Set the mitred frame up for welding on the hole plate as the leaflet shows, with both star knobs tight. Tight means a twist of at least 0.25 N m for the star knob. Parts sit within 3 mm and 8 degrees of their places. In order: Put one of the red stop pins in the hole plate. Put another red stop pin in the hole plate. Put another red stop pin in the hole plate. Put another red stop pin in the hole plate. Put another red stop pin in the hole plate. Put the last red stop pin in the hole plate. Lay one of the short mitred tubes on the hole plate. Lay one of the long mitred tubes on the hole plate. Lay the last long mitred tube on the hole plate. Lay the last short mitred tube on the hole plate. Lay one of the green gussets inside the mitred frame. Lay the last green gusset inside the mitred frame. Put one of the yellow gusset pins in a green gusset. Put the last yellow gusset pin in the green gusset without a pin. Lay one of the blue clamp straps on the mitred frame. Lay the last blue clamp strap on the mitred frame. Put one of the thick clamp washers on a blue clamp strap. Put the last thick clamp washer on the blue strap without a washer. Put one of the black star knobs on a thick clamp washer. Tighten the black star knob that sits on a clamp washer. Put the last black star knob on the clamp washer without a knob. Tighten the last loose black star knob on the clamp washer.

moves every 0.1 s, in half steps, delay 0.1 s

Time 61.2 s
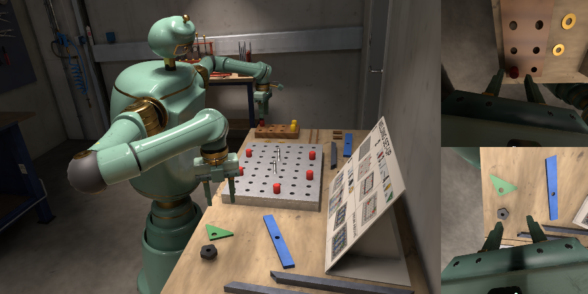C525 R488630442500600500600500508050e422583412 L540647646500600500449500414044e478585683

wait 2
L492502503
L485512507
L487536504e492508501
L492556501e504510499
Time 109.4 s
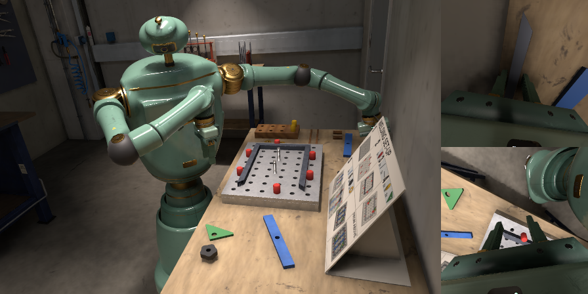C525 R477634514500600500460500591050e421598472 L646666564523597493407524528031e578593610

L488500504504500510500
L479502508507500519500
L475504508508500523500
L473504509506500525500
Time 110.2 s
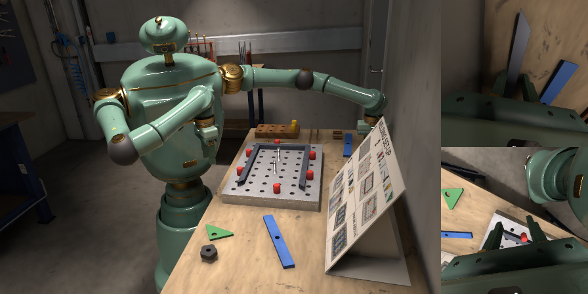C525 R477634514500600500460500591050e421598472 L639668566500600500404500529031e579596604

hold
L500498500500500500479
hold
hold
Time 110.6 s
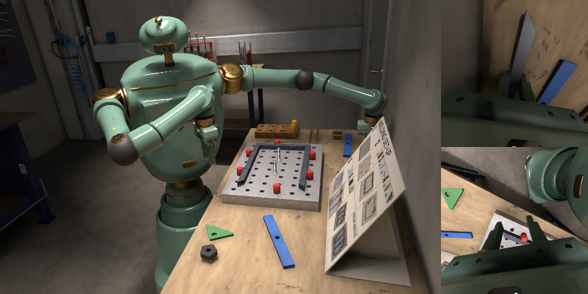C525 R477634514500600500460500591050e421598472 L639668566500600500404500529019e579596604

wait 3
R480498487 L496474499
R457496471 L487448494500504500500
R427492453 L455434475500518500500
R407490440 L419434455500532500500
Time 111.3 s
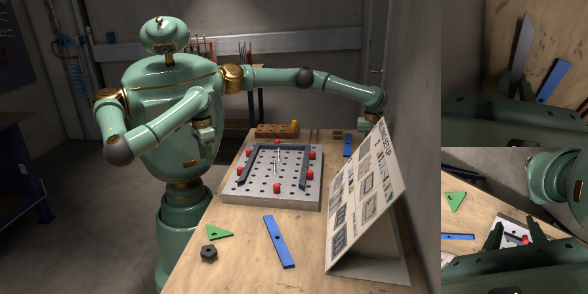C525 R471634510500600500459500591050e411598469 L637661565500600500405500532020e579592608

R400490433 L399452442500540502500
R397490432 L390470437500542502500
R395488430 L386482434500544502500
R391490431 L384482434500546502500
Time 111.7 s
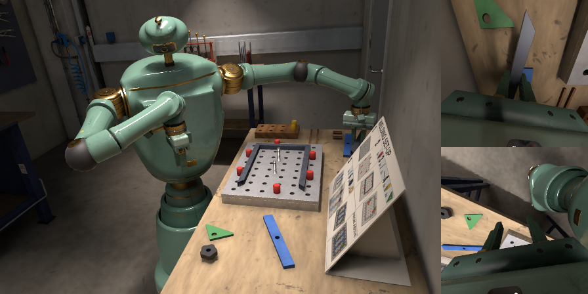C525 R450632496500600501459500591050e382595467 L615652552501600500418501558020e578589613

R388490435 L381482432500548502500
R389492439 L383482432498546502500e507504470
R387492442 L385484432498546502500
R384494446 L385482432500546502500
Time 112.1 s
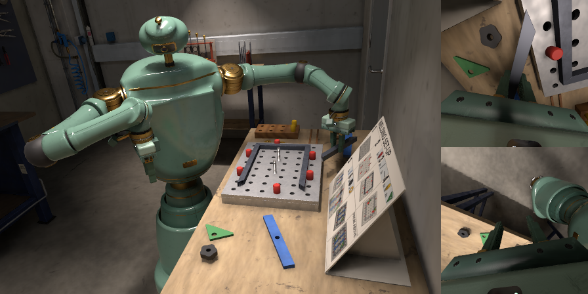C525 R430630483501600501459500591050e360592473 L594650540501600500439500579020e579589610

R382494451 L383482432500546502500
R388496458 L386480434500546500500
R405498467 L386482434500546500500
R429498477 L386482434500546502500
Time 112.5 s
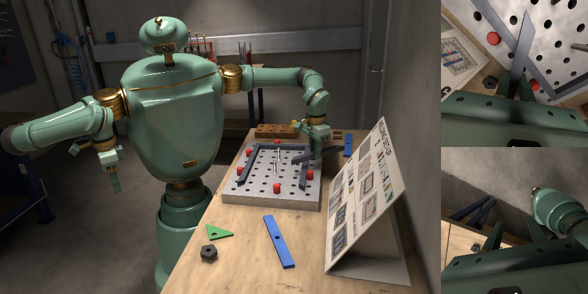C525 R403629472501600501460500591050e333587493 L566646523501600500474500596020e580594591

R455498485 L388484433500546502500
R472500492 L388484433500544500500
R488500498498500500500 L388486433498544500500
L393494439498542500500
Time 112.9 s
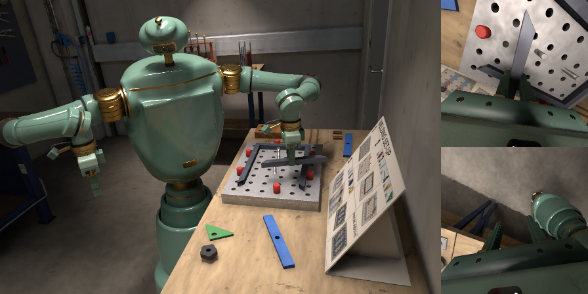C525 R394629469500600501459500591050e328585498 L542643509500600501507499600020e575596568

L417514453498532500500
L446530470498522500500
L473532486
L493522497
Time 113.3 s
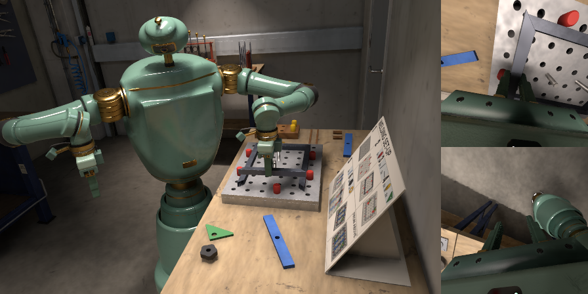C525 R394629469500600500459500591050e328585498 L526647499500600500529500596020e569601556

L502510502500500502500
hold
L500498502
hold
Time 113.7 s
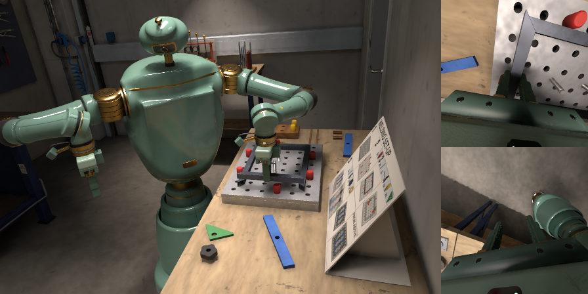C525 R394629469500600500459500591050e328585498 L526649499499600500529500596020e569602556

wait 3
L500500502
L501502504
L501504504
L499506504
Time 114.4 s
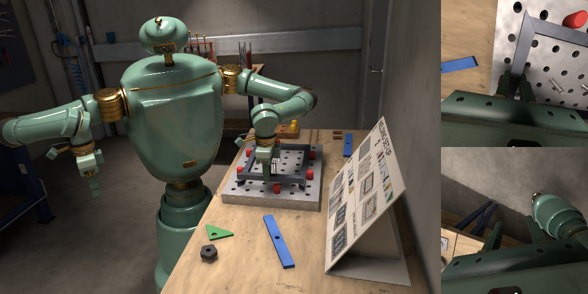C525 R394629469500600500459500591050e328585498 L526650500500600500529500596020e569602557

L498508502
L500510502
L500510500
L500508500
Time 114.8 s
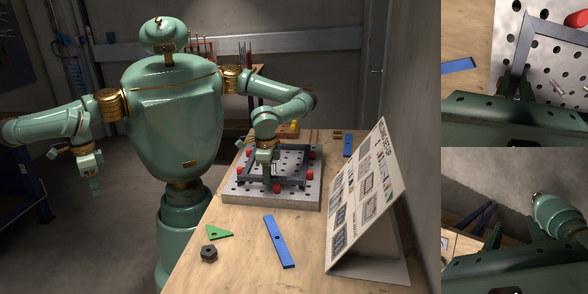C525 R394629469500600500459500591050e328585498 L526652500500600500529500596020e569604557

L498508500
L498508502
L500508502
L500508502
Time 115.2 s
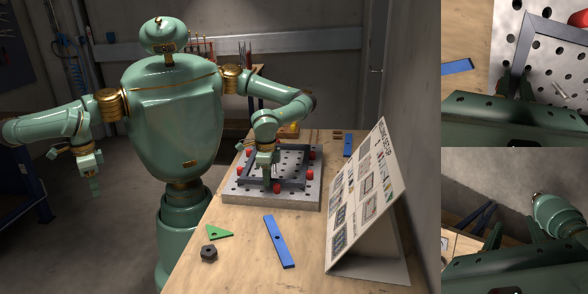C525 R394629469500600500459500591050e328585498 L526654500500600500529500596020e569605557

L500508500
L500508500
L500510500
L498508502
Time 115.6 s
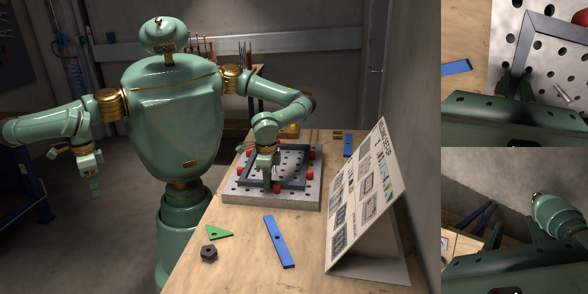C525 R394629469500600500459500591050e328585498 L526657500500600500529500596020e568607558

L498504502
hold
hold
L500498500500500500500
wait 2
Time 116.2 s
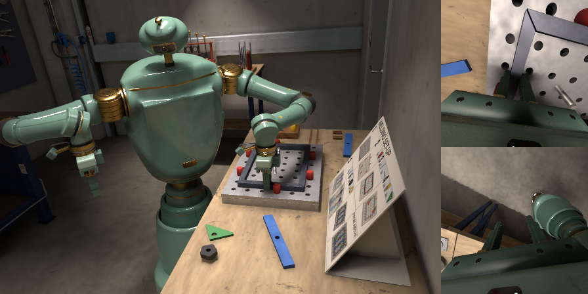C525 R394629469500600500459500591050e328585498 L526658500500600500529500596020e568608558

hold
L500500502500500500514
L500500502500500500510
hold
hold
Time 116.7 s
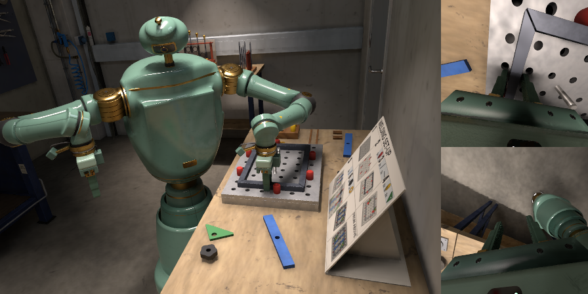C525 R394629469500600500459500591050e328585498 L526658500500600500529500596030e568608558

L500490500
L500466500
L509440505500492500500
L532418511500476502500
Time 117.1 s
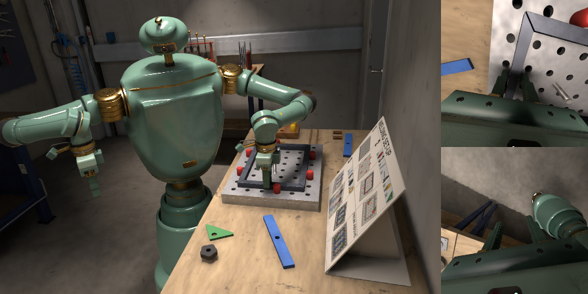C525 R394629469500600500459500591050e328585498 L527651500500600500527500596030e570603558

L560414518501458504540
L589430526501438506540
L610454530501424508535
L621474533499416508500
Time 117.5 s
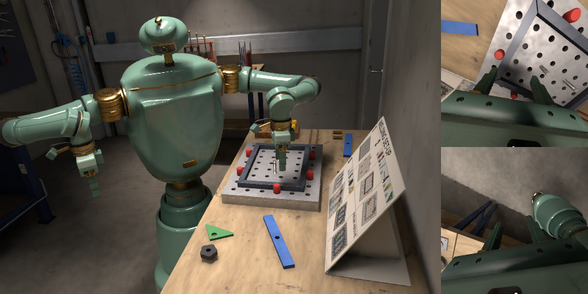C525 R394629469500600500459500591050e328585498 L544637505496600499485500599076e577592570

L623488534499414506500
L623496534497416507500
L625500532495416505500
L627500534495414505500
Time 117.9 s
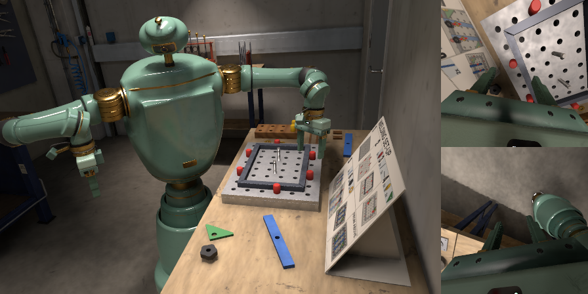C525 R394629469500600500459500591050e328585498 L571635512493599493428500570076e580589588

L625500532494414503500
L627500532492414501500
L627504532492416499500
L627512532492416499500
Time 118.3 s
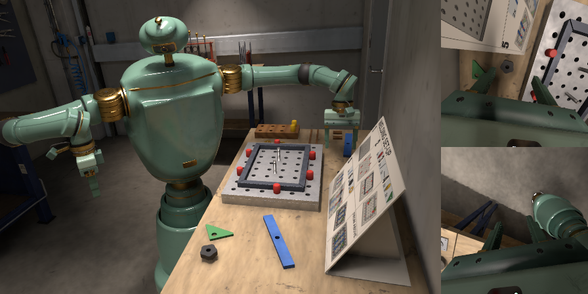C525 R394629469500600500459500591050e328585498 L595635518496599485402500521076e580588595

L623528530491418497500
L612548530493426497500
L591562525495440497500
L555568513495462497500
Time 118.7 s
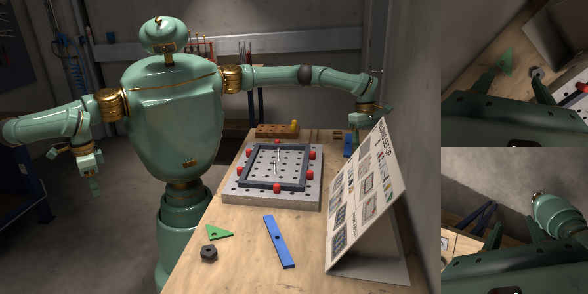C525 R394629469500600500459500591050e328585498 L622645526507598481409499459076e580590597

L523560504497484496500
L506540501499496496500
L500522500
hold
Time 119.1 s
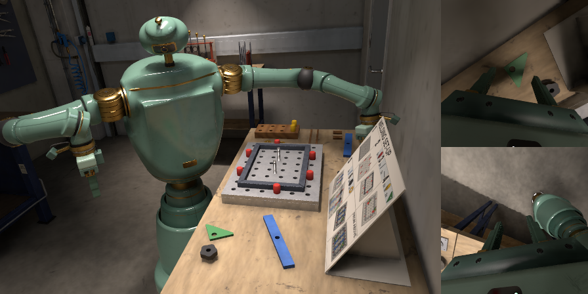C525 R394629469500600500459500591050e328585498 L626654527511598481412500452076e580593597

L498502498
hold
hold
hold
L503506495500498500500
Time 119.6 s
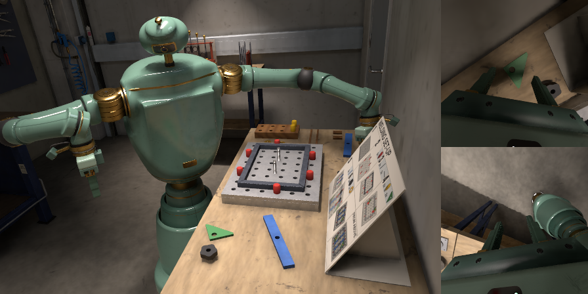C525 R394629469500600500459500591050e328585498 L626655526511598481412500452076e580593597

L507518491500494500500
L505546491
L502566498500498500500
L500556500
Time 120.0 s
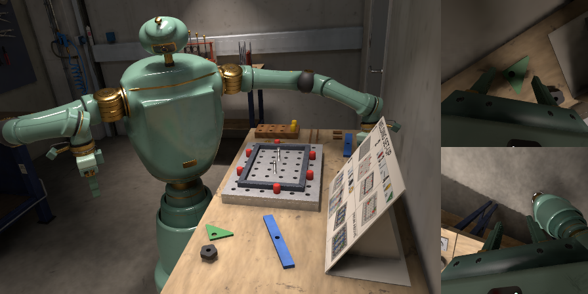C525 R394629469500600500459500591050e328585498 L627662525511598481413500450076e580595594

L500530502
L498512500
hold
R500500500
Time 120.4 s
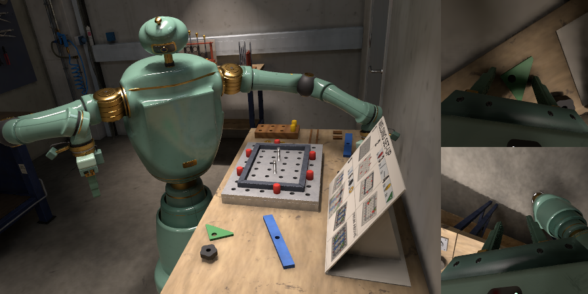C525 R394629469500600500459500591050e328585498 L627668525511598481414500450076e579598592

L498504500500500500470
hold
hold
L500504500
hold
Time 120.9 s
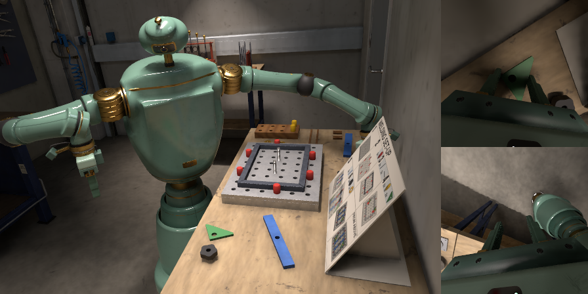C525 R394629469500600500459500591050e328585498 L627668525511597481414500450056e579598592

hold
L494478501502502500500
L483450505500508500500
L449428512500526500500
L412422521500544502500
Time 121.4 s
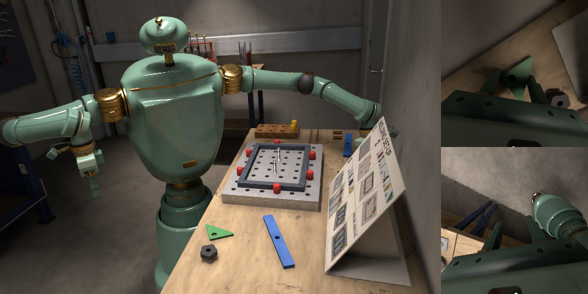C525 R394629469500600500459500591050e328585498 L624661525511598481411500454056e580595598

L387432527500556502500
L375448527500562502500
L367460520500566502500
L364466510501570504500
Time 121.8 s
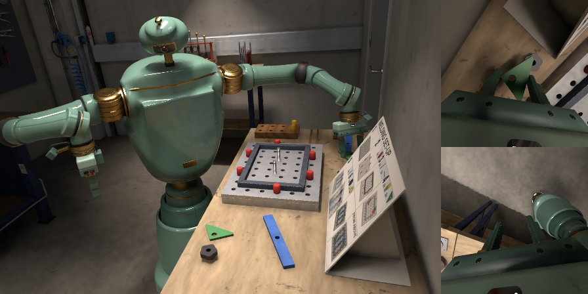C525 R394629469500600500459500591050e328585498 L600649530503597478400501494056e578588612

L363472490501574504500
L366478472500574502500
L374484452500572502500e512514439
L380490437500572502500e513518409
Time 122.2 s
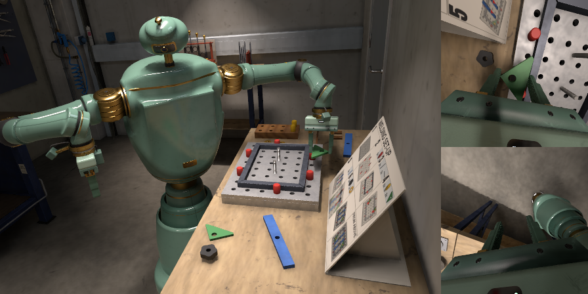C525 R394629469500600500459500591050e328585498 L574644528492598480408501539056e578588611

L384500426500570500500e508524389
L393510427500566500500e499528385
L416524443500550500500
L445534462498532500500
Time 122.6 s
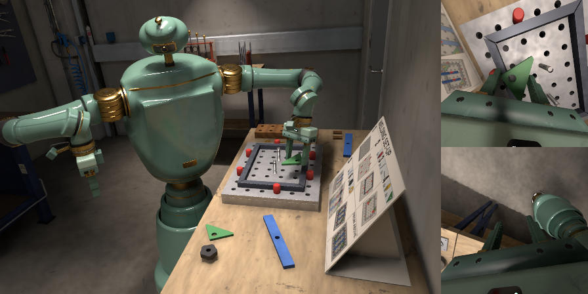C525 R394629469500600500459500591050e328585498 L550645513483598487440500580056e580593589

L473532482498516500500
L493522495
L502510502
L500502502
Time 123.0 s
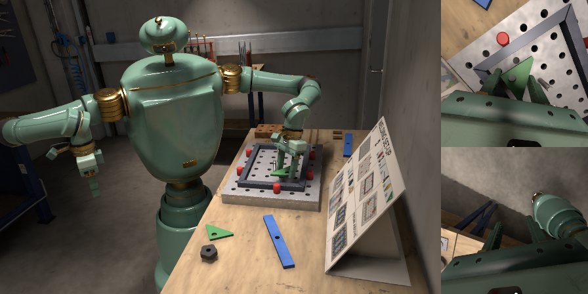C525 R394629469500600500459500591050e328585498 L543651508481598490453500588056e578598581

L500498502500500500500
hold
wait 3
L500500500
L502502500
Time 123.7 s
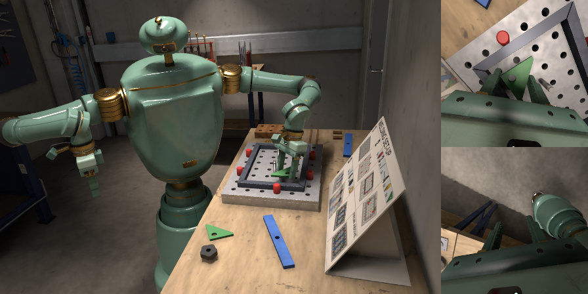C525 R394629469500600500459500591050e328585498 L543652508481598490453500588056e578598581

L502504500
L500506502
L498508502
L500510502
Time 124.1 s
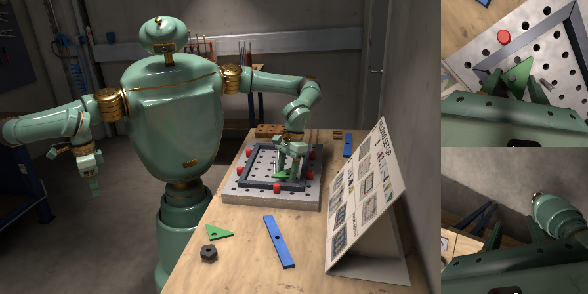C525 R394629469500600500459500591050e328585498 L543653508481598490453500588056e578599581

L500510500
L498508500
L498508500
L500508502
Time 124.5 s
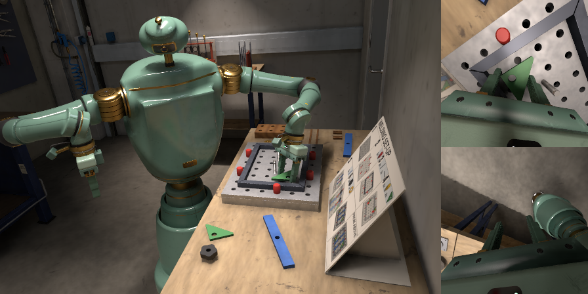C525 R394629469500600500459500591050e328585498 L543655508481598490453500588056e578600581

L500508502
L500508502
L500506500
L500502500
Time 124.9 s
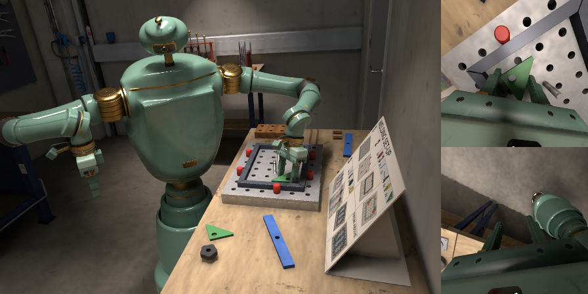C525 R394629469500600500459500591050e328585498 L543658508481598490453500588056e578601581

hold
hold
L498500502500500500514
L498500502500500500506
hold
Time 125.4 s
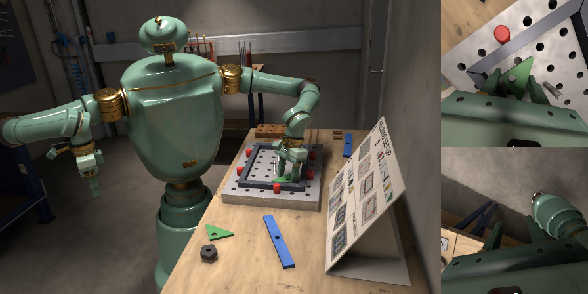C525 R394629469500600500459500591050e328585498 L543658508481598490453500588069e578601581

L500500500
L500486498
L498458498500498500500
L478444479502476498500
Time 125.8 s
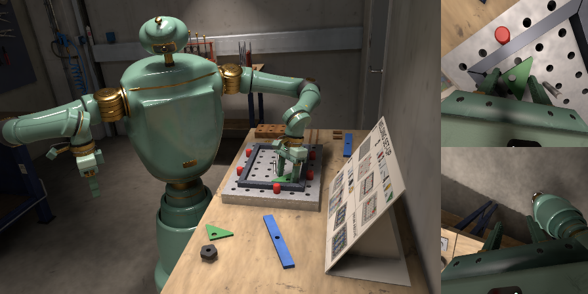C525 R394629469500600500459500591050e328585498 L543654507481598490452500588062e578599581

L444450446503442495500
L416470421507416493514
L404488410509404492500
L400500409509398494500
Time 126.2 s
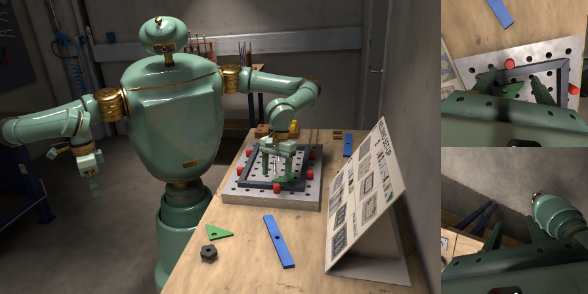C525 R394629469500600500459500591050e328585498 L527647492492599487413499550076e572595559

L402504411508396497500
L402504413508398499500
L400504413508398501500
L398504411509398503500
